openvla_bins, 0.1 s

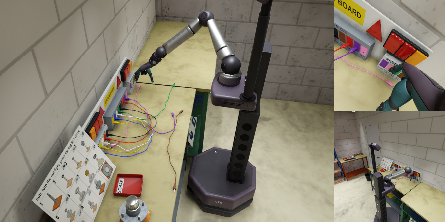R -154 -214 2065, -2 84 54, -98 -11 14, 96, tips 15 -11 123, 24 103 125, 6 105 126, -10 40 66, -21 39 59. Base. Camera 2070, 0 -78 -62

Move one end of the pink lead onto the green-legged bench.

129 128 139 128 128 128 255 128 128 128 128 128 128 128 128 128 128 128 128 128 128 128 128 128 128
